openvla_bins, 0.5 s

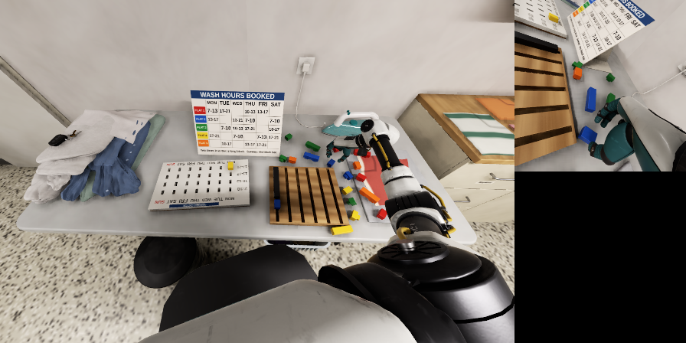R 364 -68 807, -1 58 81, -71 -57 40, 34, tips 15 22 124, 24 71 126, 6 71 126, -10 40 66, -21 39 60. Base. Head -17 52. Camera 1419, 1 -58 -81

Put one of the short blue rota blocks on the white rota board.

128 143 148 128 129 130 91 128 128 128 128 128 128 128 128 128 128 128 128 128 128 128 128 128 128 128 128
